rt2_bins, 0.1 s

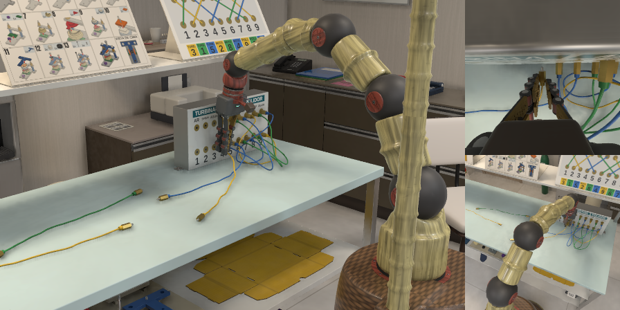R 756 -155 886, 19 -1 -98, -4 -100 0, 13. Base. Camera -499 1280 1467, 62 -73 -30, -76 -65 0

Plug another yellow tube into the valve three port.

0 128 128 128 128 128 128 255 128 128 128
